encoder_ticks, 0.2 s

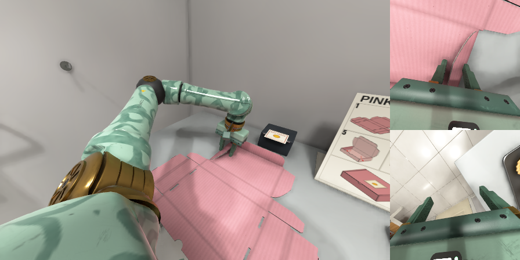R joints 125 61 -92 88 143 -128 72, 571 -400 94, 0 0 -100, 0 100 0, 110. L joints -32 112 48 107 130 -103 88, 506 411 17, -3 10 -99, -37 92 10, 38. Torso joints 138. Base. Head 65 31. Camera 203 81 371, 37 78 -51, 90 -43 0
3472,2747,1001,3047,3670,597,2873,110,1689,3320,2592,3271,3524,876,3046,38,138,0,0,2048,2784,2397

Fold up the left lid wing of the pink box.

3472,2744,1001,3045,3670,596,2873,110,1681,3329,2586,3267,3518,878,3048,52,138,0,0,2048,2783,2397
